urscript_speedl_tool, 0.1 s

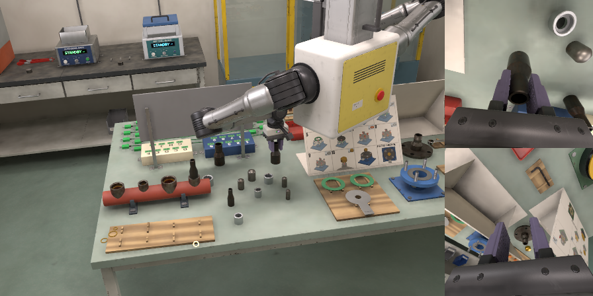R 514 706 1839, 0 100 0, 35 0 94, 34. L 171 928 1607, 0 100 0, -96 0 -29, 27. Base. Camera 1045, -3 50 87, 100 6 0

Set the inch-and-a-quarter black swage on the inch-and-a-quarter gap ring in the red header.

speedl(in_tool([0.000, 0.000, 0.000, 0.00, 0.00, 0.00]), a=5) # right
rq_move(164) # right
speedl(in_tool([0.008, 0.227, -0.064, 0.02, 0.02, -0.13]), a=5) # left
rq_move(209) # left
set_base([0.000, 0.000, 0.00])
